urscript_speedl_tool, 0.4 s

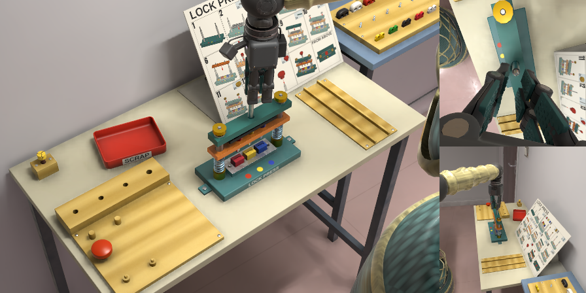R 82 893 1047, 0 100 -1, -14 1 99, 20. Base. Camera 1117, 0 71 70, 100 0 0

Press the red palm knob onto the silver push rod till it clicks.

speedl(in_tool([0.148, -0.090, -0.026, 0.00, 0.01, 0.23]), a=5)
rq_move(128)
set_base([0.000, 0.000, 0.000])
